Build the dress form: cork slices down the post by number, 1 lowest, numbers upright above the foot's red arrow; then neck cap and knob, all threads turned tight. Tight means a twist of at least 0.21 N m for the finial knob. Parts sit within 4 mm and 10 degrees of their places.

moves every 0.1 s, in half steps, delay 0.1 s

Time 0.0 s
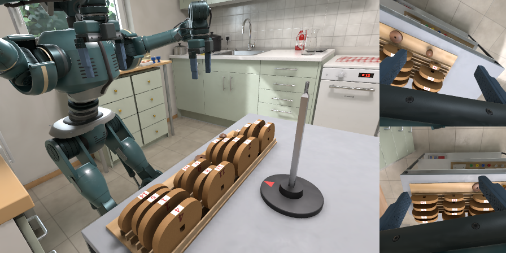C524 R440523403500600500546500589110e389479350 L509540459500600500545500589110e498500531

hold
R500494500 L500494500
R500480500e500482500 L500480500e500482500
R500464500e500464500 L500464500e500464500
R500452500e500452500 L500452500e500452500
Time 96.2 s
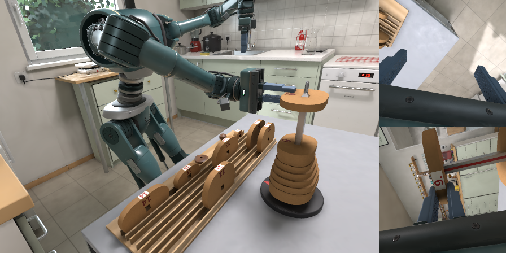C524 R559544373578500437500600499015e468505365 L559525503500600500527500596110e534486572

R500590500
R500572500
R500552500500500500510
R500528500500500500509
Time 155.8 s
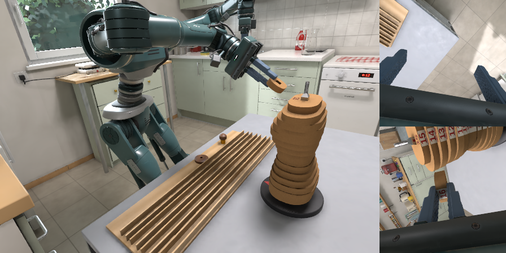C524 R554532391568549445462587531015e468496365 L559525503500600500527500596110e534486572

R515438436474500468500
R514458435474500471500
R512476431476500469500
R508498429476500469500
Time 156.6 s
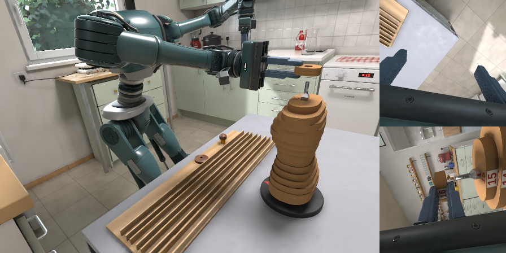C524 R558524366578501437498600500015e456502360 L559525503500600500527500596110e534487572

hold
R500500500
hold
hold
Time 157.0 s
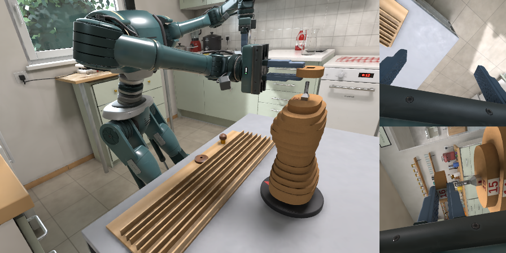C524 R558524365578500437499600500015e456503360 L559525503500600500527500596110e534487572

hold
R500518503
R500534503e512504504
R500542503e512510504 Le501500498
R500536500500500500510e508512503
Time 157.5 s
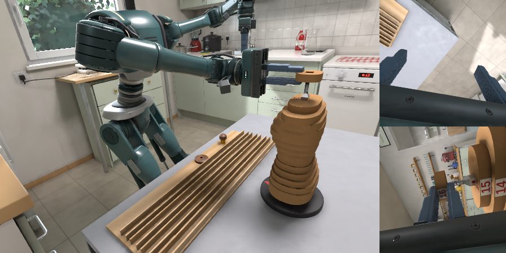C524 R558529366578500437499600499015e457504361 L559525503500600500527500596110e534487572

R500524500500500500509
hold
hold
R500500500
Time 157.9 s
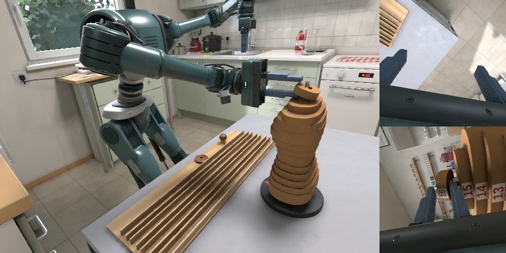C524 R558533366578500437499600499024e458505361 L559525503500600500527500596110e534487572

hold
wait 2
R483502512499498502500
R467506528499496504503
R462518534499490514500
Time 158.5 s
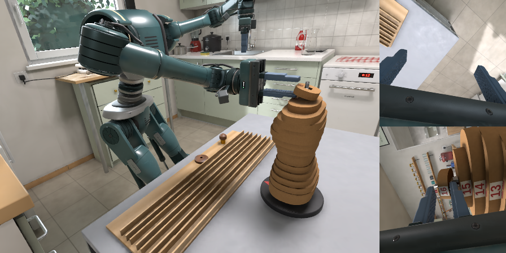C524 R555534368579501438498600499025e456505360 L559525503500600500527500596110e534487572

R467530530496484525505
R470538530497478530500
R469542532498476533503
R468542533498476533500
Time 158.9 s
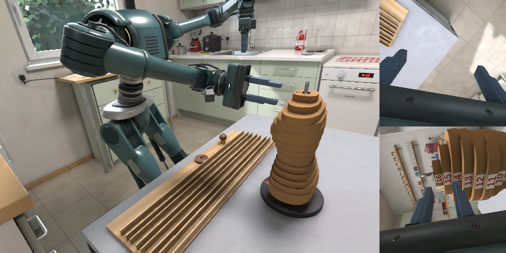C524 R548542376585519451475597495033e448504358 L559525503500600500527500596110e534487572

R466542532496478532500
R466542532496478532500e468488493
R466542532498476533505e471488496
R465542534498476533500e474490495
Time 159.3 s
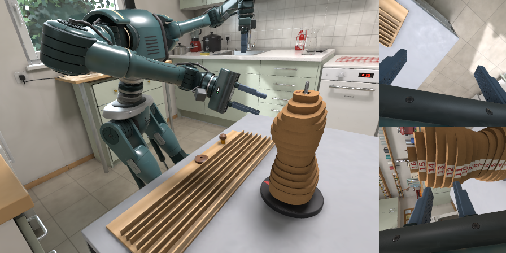C524 R541549382586536463458590488038e441502357 L559525503500600500527500596110e534486572

R463544532498476533503
R463542532496476532500
R463540532496478532503
R462542531498478533500
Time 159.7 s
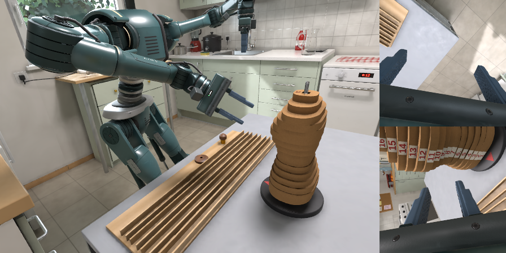C524 R534558388580554476441577477044e436501356 L559525503500600500527500596110e534487572

R462542531498476533503
R462542531498476533500
R462540531496478532503
R462540531496478532500
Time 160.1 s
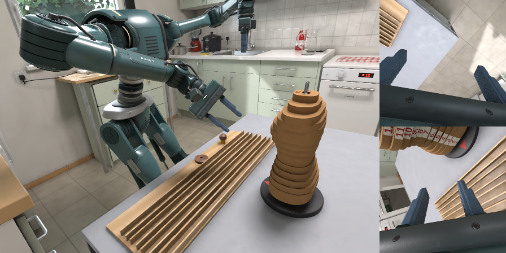C524 R526567395569572487429561465050e435500356 L559525503500600500527500596110e534487572

R460540530496476535503e512498501
R460540530496476535500e513506500
R457540530498476533503e516508502
R457540530496478532500
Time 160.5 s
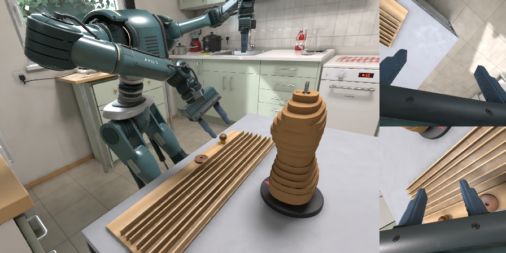C524 R517575401551586495424543451056e438500356 L559525503500600500527500596110e534486572

R458538529496478532503
R458538529498476533500
R457536528498476533503
R457536528496478532500e540510507
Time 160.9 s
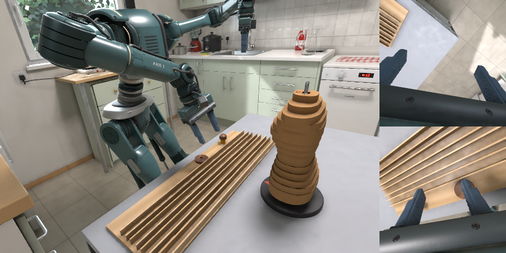C524 R508583408530595500425524438062e445500357 L559525503500600500527500596110e534486572

R457534528496478532500e541514508
R457530528496478532500
R458524526497480530500
R466520522499484524500
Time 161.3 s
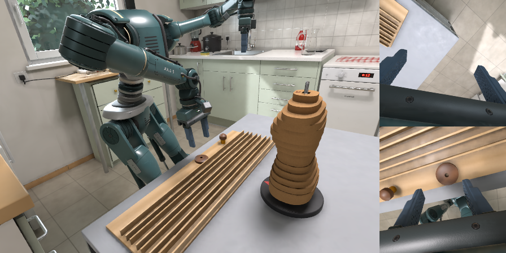C524 R499589413508600500433506426062e454502359 L559525503500600500527500596110e534487572

R476514515500488517500
R487506508498494509500
R496502502
hold
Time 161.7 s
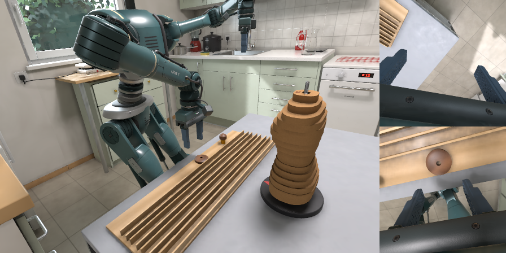C524 R496591415500600500436500423062e457502361 L559525503500600500527500596110e534487572

hold
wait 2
B507496500
B517492500
B522489500
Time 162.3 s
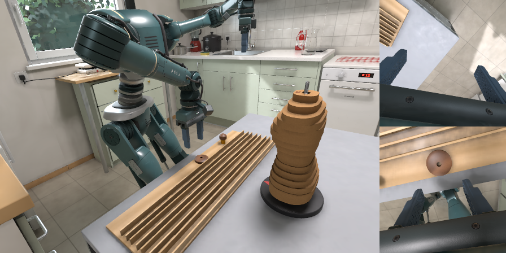C524 R500591412500600500436500423062e460502358 L562525500500600500527500596110e536487569

B516492500
hold
hold
hold
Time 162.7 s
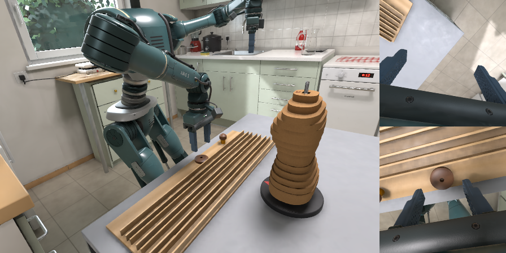C524 R502591410500600500436500423062e463502355 L565525498500600500527500596110e540487566

hold
hold
hold
R500502500
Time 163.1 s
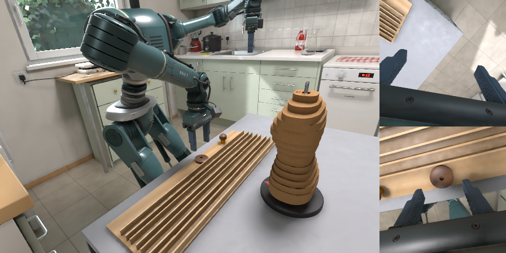C524 R502591410500600500436500423062e463502355 L565525498500600500527500596110e539487566

R500520503
R500540503
R499552504
R500552503
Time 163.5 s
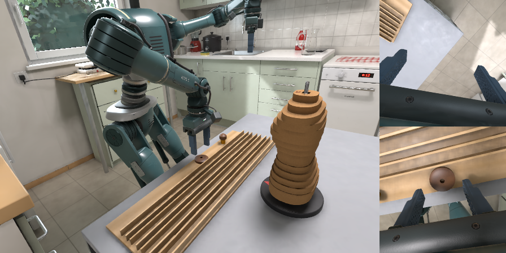C524 R502598411500600500436500423062e466506356 L565525498500600500527500596110e539487566

R500548503
R500540500
R500524500
hold
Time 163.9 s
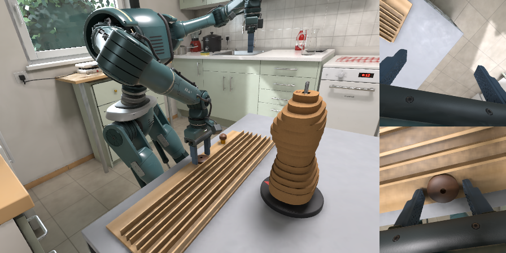C524 R502606411500600500436500423062e468510358 L565525498500600500527500596110e539487566

hold
R501498498500500500460
R501500498500500500460
R500500500500500500460
R500500500500500500460
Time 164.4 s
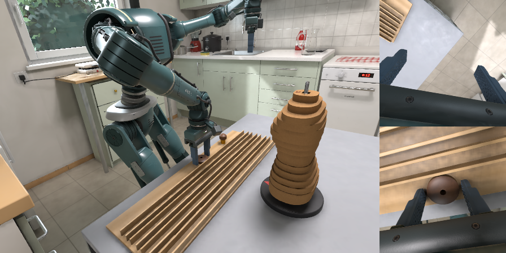C524 R502606411500600500436500423049e468510358 L565525498500600500527500596110e539487566

R500500500500500500490
R500500500500500500490
R500500500500500500490
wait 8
R499478502
R503454500
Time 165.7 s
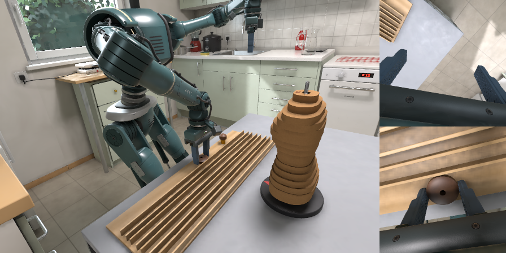C524 R502606411500600500436500423048e468509358 L565525498500600500527500596110e539487566

R516430492500506500500
R530420480500514500500e484454491
R544416471500520500500
R555418464500522500500
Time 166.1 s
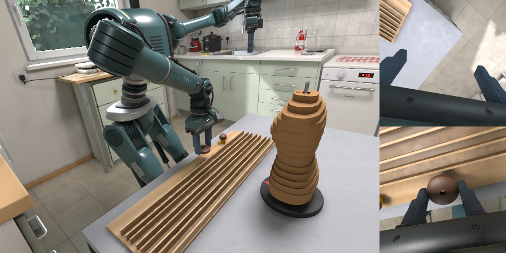C524 R508589407501600500430500428048e464501356 L565525498500600500527500596110e539487566

R559420462499524502500
R559420462499524502500
R559420462500524500500
R559420462500524500500
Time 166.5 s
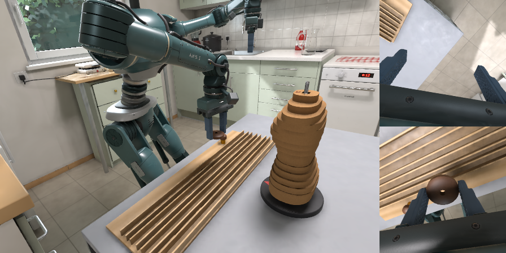C524 R518574400500600500420500440048e463495356 L565525498500600500527500596110e539487566

R559420462500524500500
R559420462500524500500e520466513
R560420460500524500500
R560420460498524499500
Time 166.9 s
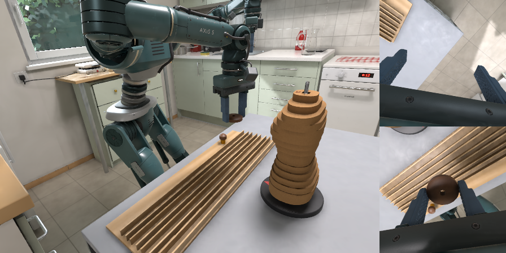C524 R531557392500600500411500455048e466488358 L565525498500600500527500596110e539486566

R559420462498526499500
R560420463500526500500
R564422461500524500500
R566430459500522500500e545470534
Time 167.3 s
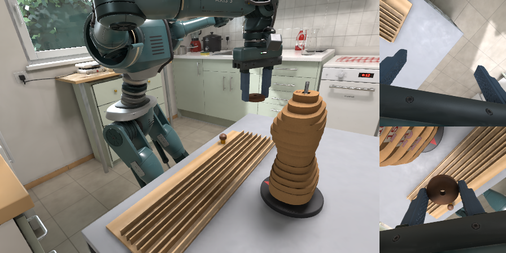C524 R543540384500600501404500472048e473483362 L565525498500600500527500596110e539487566

R567438458498522499500
R564446458498518499500
R551462466498514499500
R536476475498510499500
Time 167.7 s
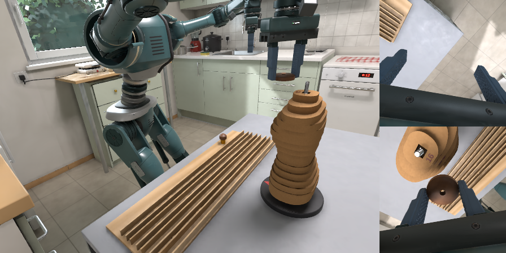C524 R556528376500600501401500486048e483479370 L565525498500600500527500596110e539487566

R521488486
hold
hold
hold
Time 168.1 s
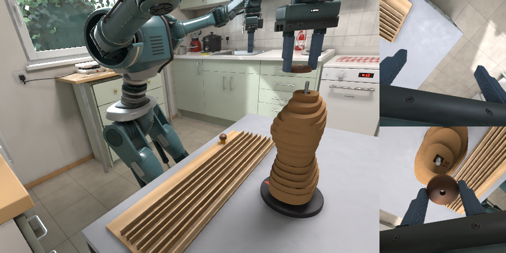C524 R560526373500600500401500489048e485479372 L565525498500600500527500596110e539487566

R502502481
R503504462
R504508455
R503508460
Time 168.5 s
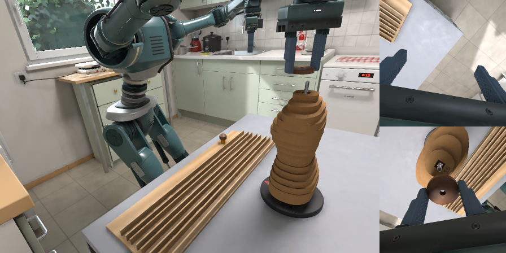C524 R560526368500600500401500489048e486480372 L565525498500600500527500596110e539487566

R502510474
R501512488
hold
R498504499
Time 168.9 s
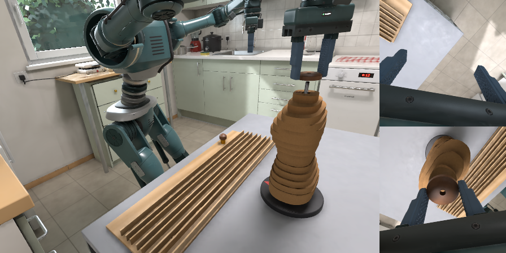C524 R561528364500600500401500489048e486482372 L565525498500600500527500596110e539487566

hold
R500500500
hold
R502504501
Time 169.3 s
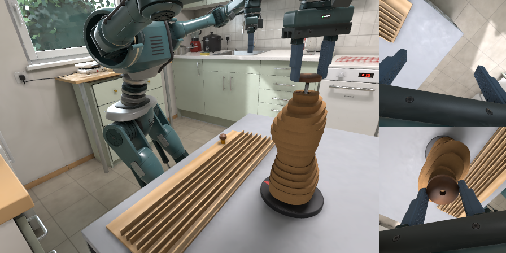C524 R561529364500600500401500489048e486482372 L565525498500600500527500596110e539487566

R502508501
R502510501
R500510500e503498500
R500508500e502494501
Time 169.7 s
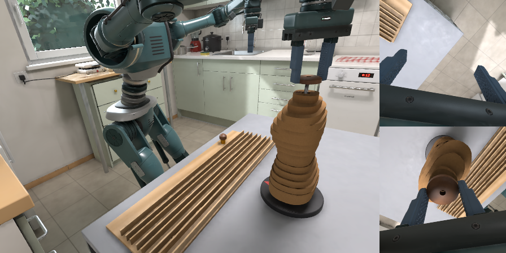C524 R561530364500600500401500489048e486482372 L565525498500600500527500596110e539487566

Re500498500
R500500500
hold
hold
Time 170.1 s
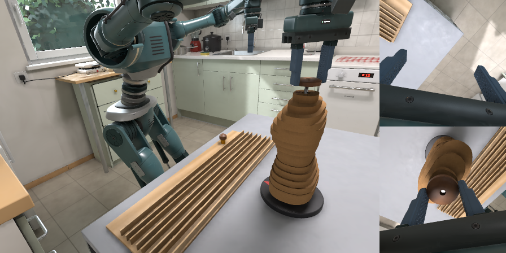C524 R561531364500600500401500489048e486482372 L565525498500600500527500596110e539487566

R500510500
R500520500
R500524500
R500522500500500500513
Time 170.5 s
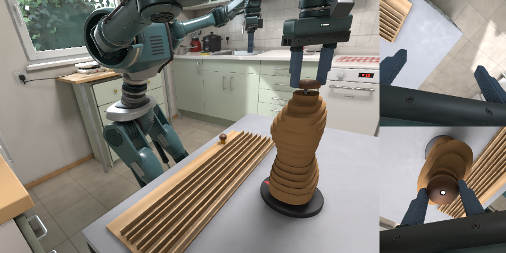C524 R561534364500600500401500489048e486483371 L565525498500600500527500596110e539487566

hold
R500504500
hold
hold
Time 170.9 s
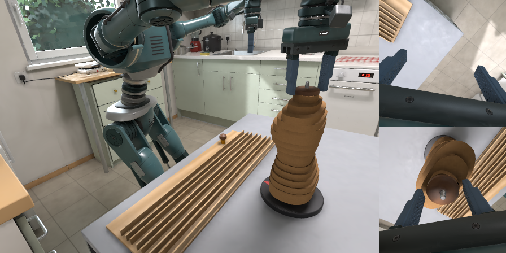C524 R561536364500600500401500489061e486484371 L565525498500600500527500596110e539487566

hold
R500476500
R499454502
R492448517500492500500
R484464535499482502500
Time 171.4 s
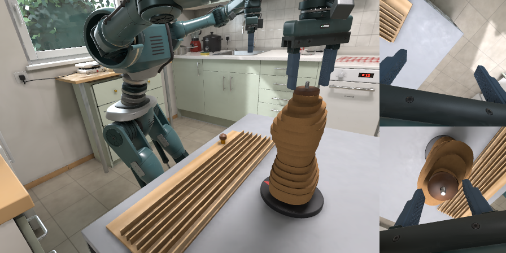C524 R561530364501600500401501488061e486481371 L565525498500600500527500596110e539487566

R475490554499470502500e475484486
R469514564500464500500e470492480
R466530569502460501500
R467534568502460501500
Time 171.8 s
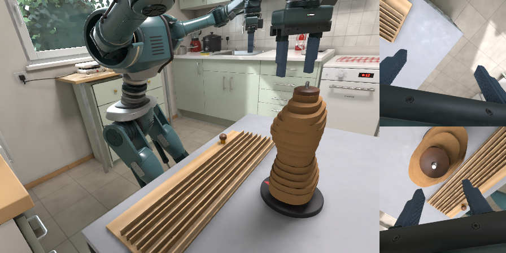C524 R554530377500600499407500464061e480480368 L565525498500600500527500596110e539487566

R470538563502460501500
R474542558502462501497
R475546554500462500500
R476550552500460500500e495510494
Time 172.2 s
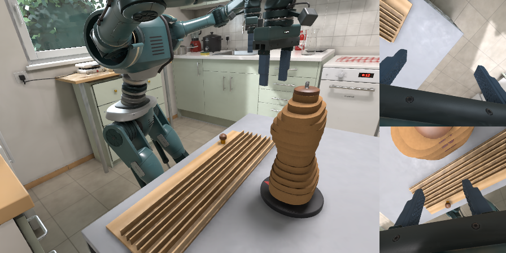C524 R549537388500600500419500442058e478483365 L565525498500600500527500596110e539487566

R477552550502460501500
R478552549502460501497
R477554548500460500500
R477552548500460500500
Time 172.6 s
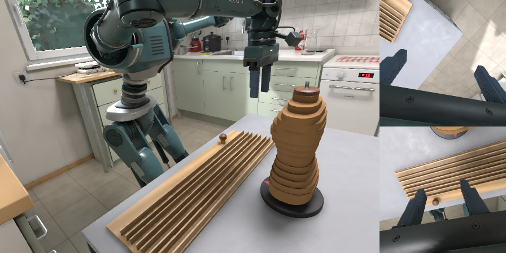C524 R545548399500600500439500421055e478486365 L565525498500600500527500596110e539487566

R476552549500460500500
R478552549501462498497
R477554550502462501500
R478554549502460501500e520514513
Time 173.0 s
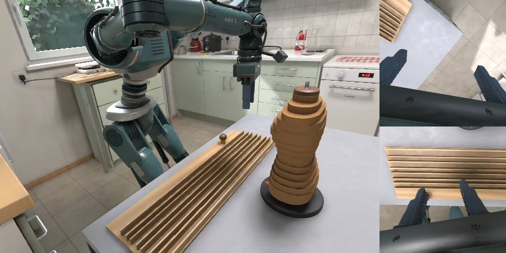C524 R540559409501600500463500407052e481491365 L565525498500600500527500596110e539487566

R478554549500460500500
R477552548500460500496
R476552549500462500500
R477552550500462500500
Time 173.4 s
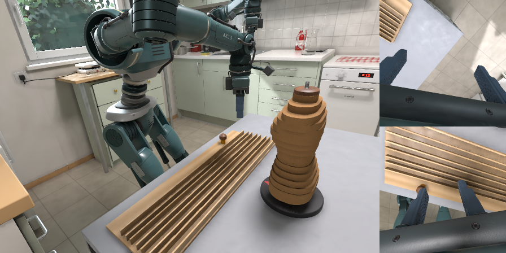C524 R535570419500600500492500400048e486494368 L565525498500600500527500596110e539487566

R478552549500460500500
R478552549502460501497
R477552548503460500500
R477552548501462498500
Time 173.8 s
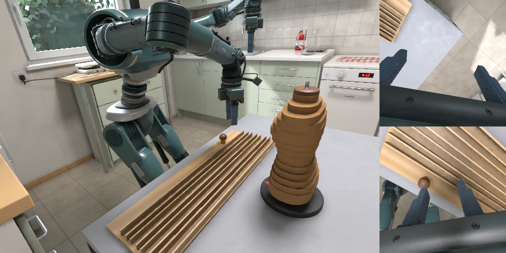C524 R531581430500600500520500402045e491500373 L565525498500600500527500596110e539487566

R480546543500466500500
R485538536500472500500e524514525
R489526524500480500500
R492516514500488500500
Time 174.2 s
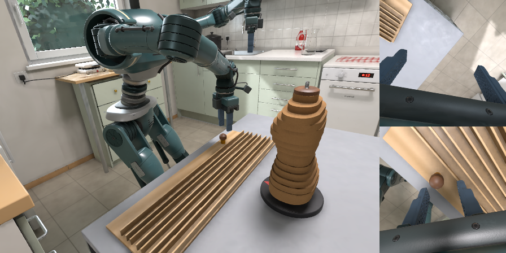C524 R527590439500600500543500410045e496504378 L565525498500600500527500596110e539487566

R495508506500494500500
hold
hold
R498514499
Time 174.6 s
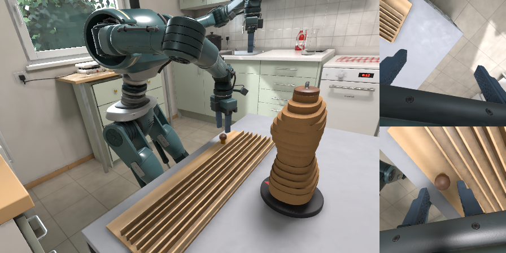C524 R526591439500600500546500411045e496505378 L565525498500600500527500596110e539487566

R497528500
R497536500
R499534502
R500532500
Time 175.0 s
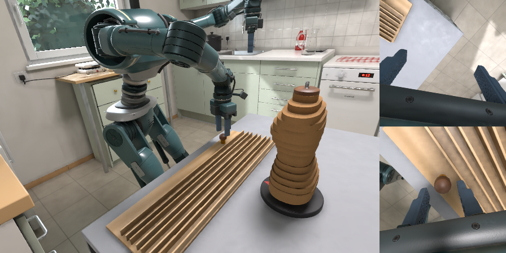C524 R525597439500600500546500411045e497508379 L565525498500600500527500596110e539487566

R500528500
R500516500
R500506500
hold
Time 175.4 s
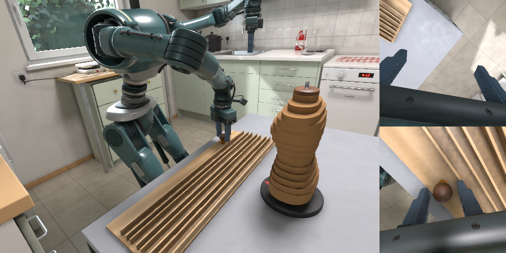C524 R525601439500600500546500411045e497511380 L565525498500600500527500596110e539487566

R500500500500500500460
R500500500500500500460
R500500500500500500460
hold
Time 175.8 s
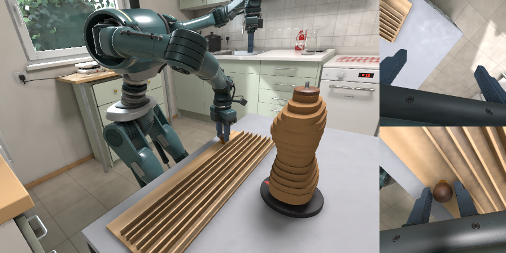C524 R525602439500600500546500411029e497511380 L565525498500600500527500596110e539487566

hold
hold
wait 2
R500476500
R500452497500502500500
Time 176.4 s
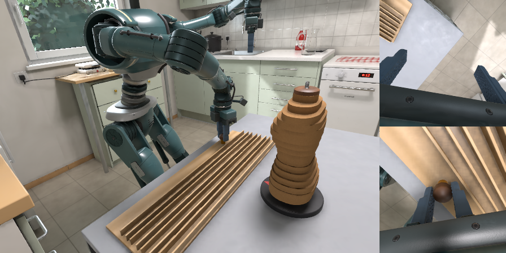C524 R525600439500600500546500411028e497510380 L565525498500600500527500596110e539487566

R506434485500510500500
R513432472500522500500
R521434458500532500500
R523438452500536500500e472462471
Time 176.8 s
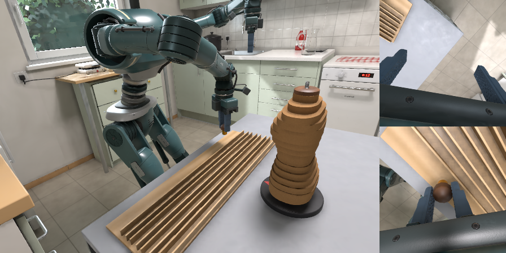C524 R528586434500600500533500406028e493503374 L565525498500600500527500596110e539487566

R524440448500538500500e470462473
R526442449500538500500
R526444449500538500500
R527442448500540500500
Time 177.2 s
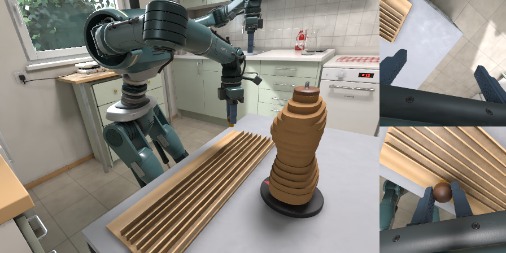C524 R533574424500600500506500400028e486496369 L565525498500600500527500596110e539487566

R525442446500540500500
R524442448499540502500
R526442449499538502500
R526442449500538500500e483472492
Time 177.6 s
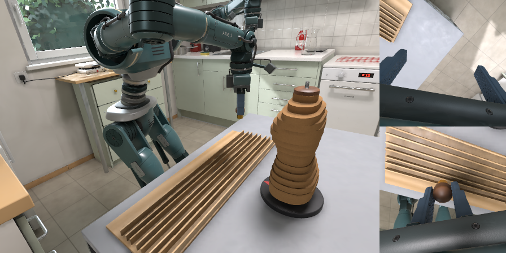C524 R538562413500600500477500403028e482491366 L565525498500600500527500596110e539487566

R524442448500538500500
R524442448498540499500
R526442449500540500500
R526442449500538500500
